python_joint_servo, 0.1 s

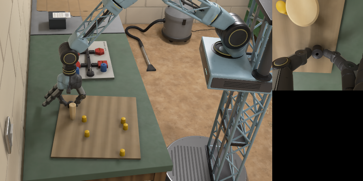R joints -12 57 5 83 -5 41 14, 804 197 898, -1 1 -100, 100 8 -1, 26, tips 0 -26 176, 30 119 162, 0 23 178, -30 118 163. Torso joints 620. Base. Camera 540 1535 2031, -3 -79 -61, -100 -3 9
arm.servo_j([-0.205, 0.988, 0.081, 1.451, -0.093, 0.711, 0.243])
arm.gripper.move(0.026)
arm.move_thumb(0.000, -0.026, 0.176)
arm.move_index(0.030, 0.119, 0.162)
arm.move_middle(0.000, 0.023, 0.178)
arm.move_ring(-0.030, 0.118, 0.163)
torso.move(0.620)
base.move(0.000, 0.000, 0.000)

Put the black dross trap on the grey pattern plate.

arm.gripper.move(0.011)
arm.move_thumb(0.000, -0.023, 0.175)
arm.move_index(0.030, 0.118, 0.162)
arm.move_middle(0.000, 0.017, 0.176)
arm.move_ring(-0.030, 0.117, 0.163)
